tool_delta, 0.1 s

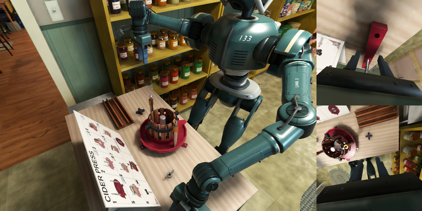R -84 345 727, 1 100 1, -53 0 85, 37. L 38 634 144, -38 87 -32, 65 1 -76, 52. Base. Camera 1438, -2 66 75, 100 4 0

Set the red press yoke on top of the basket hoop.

R500500500 L502501507 B500500500
